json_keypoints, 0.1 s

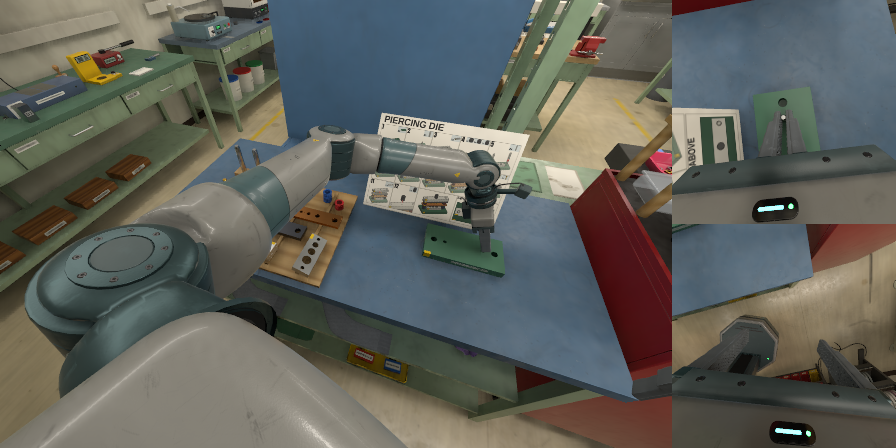R 439 -284 233, 0 0 -100, 0 -100 0, 128. L 724 31 52, 16 -39 -91, -92 -38 0, 9. Base. Head 42 48. Camera 114 51 642, 49 45 -75, 67 -74 0
{"right": {"points": [439.3, -283.6, 352.7, 439.0, -209.5, 232.8, 439.0, -357.5, 232.6]}, "left": {"points": [705.2, 78.4, 160.2, 711.0, 25.7, 51.6, 737.4, 36.6, 51.5]}, "base": [0.0, 0.0, 0.000], "head": [0.734, 0.844]}

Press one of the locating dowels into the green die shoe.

{"right": {"points": [439.2, -283.4, 352.7, 438.9, -209.4, 232.7, 438.9, -357.4, 232.7]}, "left": {"points": [705.2, 78.6, 158.0, 715.1, 27.6, 49.4, 733.6, 35.2, 49.3]}}
